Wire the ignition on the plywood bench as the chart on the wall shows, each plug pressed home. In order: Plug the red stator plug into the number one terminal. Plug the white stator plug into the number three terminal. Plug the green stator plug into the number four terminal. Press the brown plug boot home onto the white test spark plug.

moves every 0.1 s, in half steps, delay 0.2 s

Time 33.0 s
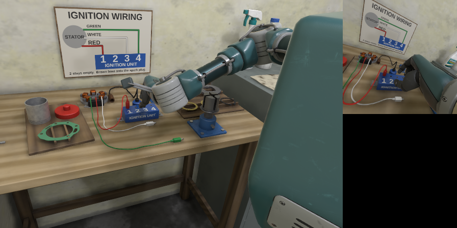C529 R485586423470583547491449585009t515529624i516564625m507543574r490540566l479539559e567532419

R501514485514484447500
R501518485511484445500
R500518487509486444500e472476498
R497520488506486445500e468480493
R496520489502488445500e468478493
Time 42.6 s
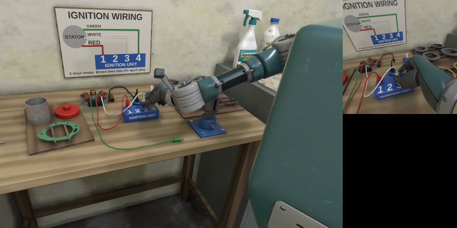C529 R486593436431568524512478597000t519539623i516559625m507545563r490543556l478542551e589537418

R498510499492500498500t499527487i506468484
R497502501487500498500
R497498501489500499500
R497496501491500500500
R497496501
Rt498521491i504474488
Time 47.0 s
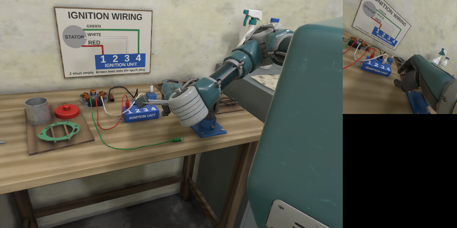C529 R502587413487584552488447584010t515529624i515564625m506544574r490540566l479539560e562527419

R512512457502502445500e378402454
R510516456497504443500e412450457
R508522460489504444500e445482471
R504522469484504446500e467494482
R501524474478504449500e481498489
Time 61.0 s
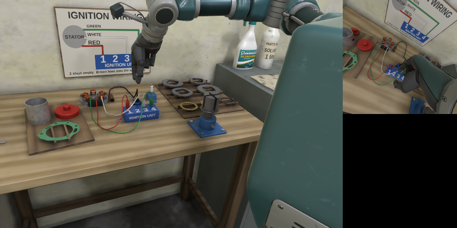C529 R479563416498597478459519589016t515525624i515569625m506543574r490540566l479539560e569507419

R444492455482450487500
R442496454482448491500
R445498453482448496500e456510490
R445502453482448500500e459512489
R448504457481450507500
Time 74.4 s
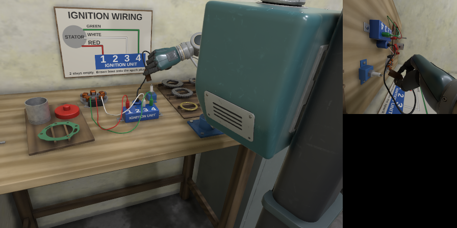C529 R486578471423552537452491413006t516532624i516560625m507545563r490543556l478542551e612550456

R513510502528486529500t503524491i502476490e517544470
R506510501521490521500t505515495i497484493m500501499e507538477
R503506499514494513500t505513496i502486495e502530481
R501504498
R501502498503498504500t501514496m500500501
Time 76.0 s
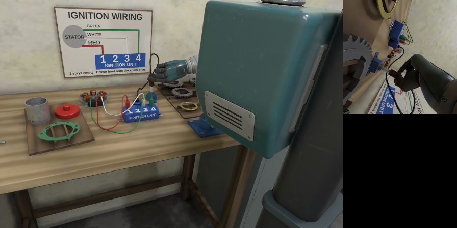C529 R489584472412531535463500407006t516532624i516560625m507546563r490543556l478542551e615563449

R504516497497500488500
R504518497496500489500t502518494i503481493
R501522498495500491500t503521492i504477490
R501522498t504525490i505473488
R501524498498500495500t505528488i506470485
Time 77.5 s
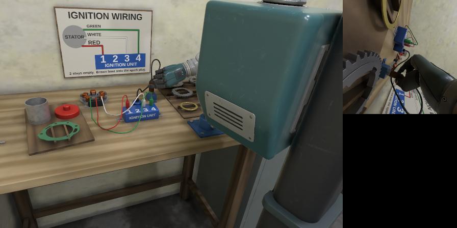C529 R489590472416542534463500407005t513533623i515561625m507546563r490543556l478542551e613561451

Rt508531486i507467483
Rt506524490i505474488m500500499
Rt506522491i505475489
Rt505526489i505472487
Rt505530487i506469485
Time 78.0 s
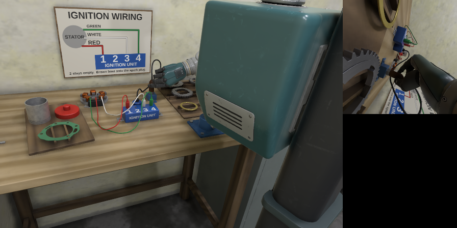C529 R489590472416542534463500407006t516532623i515560625m507546562r490543556l478542551e613561451

Rt505529488i506470486m500500501
Rt502512496i501487495m500500501
Rt500499500i499500500m500500499
Rt500499500i500501500m500500499
Rt500498500i500502500
Ri500502500
Rt500496500i500505500m500500501
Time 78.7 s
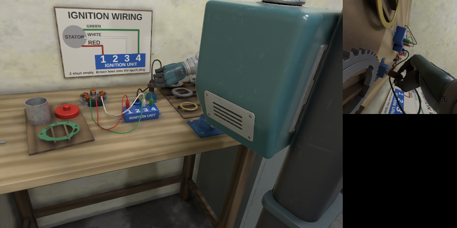C529 R489589472416542534463500407010t516530624i515563626m507546561r490543556l478542551e613561451

Rt499491500i499510499m500499505r500499502l500499501
Rt499487501i499513500m500498508r500498506l501498505
Ri500510500m499500507r500498504l500498504
Rm499500506r500499506l501499506
Rm500500505r500499505l500499504
Rm500499504l501499504
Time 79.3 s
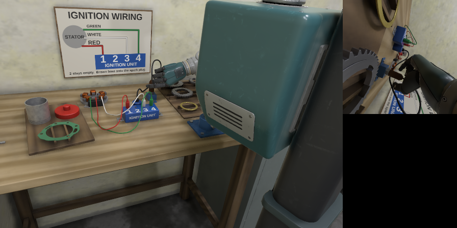C529 R489589472416542534463500407029t515517624i515577626m506544569r490541560l478540555e613561451

Rl500500502
Rr500500501
hold
R499500497
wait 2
R504496495499500497500
R515492492498500495500
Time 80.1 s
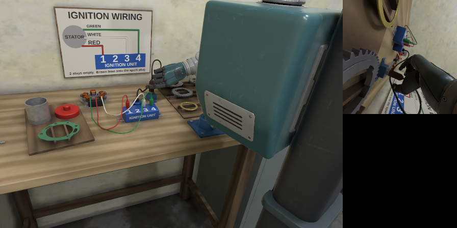C529 R489590472416542534463500407030t515516625i515577626m506544574r490540566l479539560e613561451

R531480486497500492500
R545470480494500488500
R554454475493500483500e546438502
R557442474492500480500e546428502
R553430477493500479500
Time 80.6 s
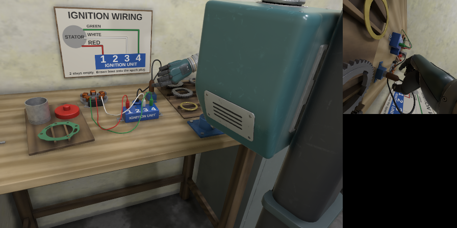C529 R498584468420551532463500407030t515516625i515577626m506544574r490540566l479539560e620552451

R546424478491500478500
R535424483492500480500
R527430486492500480500
R516446490494500484500
R508460493494500488500
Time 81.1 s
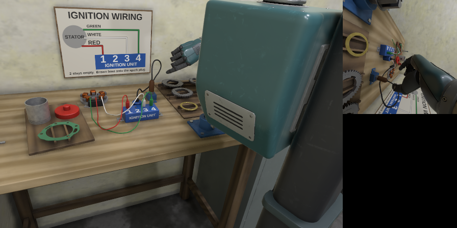C529 R510567464431566528462500407030t515516625i515577626m506544574r490540566l479539560e627539451

R502480496496498494500
R499490497
R499498497
hold
hold
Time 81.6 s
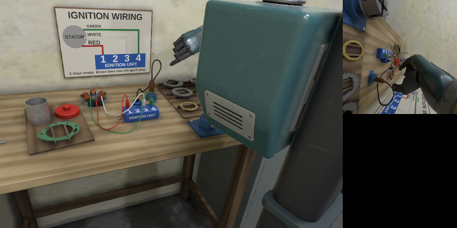C529 R511562463434571526463500407030t515516625i515577626m506544574r490540566l479539560e625538452

hold
hold
hold
hold
hold
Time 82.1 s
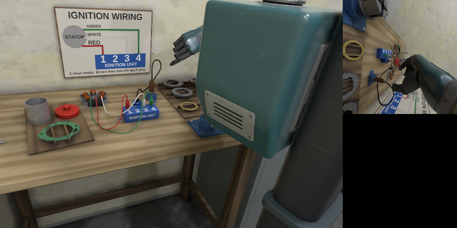C529 R511562463434571526463500407030t515516625i515577626m506544574r490540566l479539560e626538452

hold
hold
hold
hold
hold
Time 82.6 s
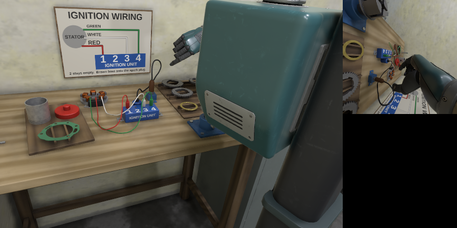C529 R511562463434571526463500407030t515516625i515577626m506544574r490540566l479539560e626538452

done
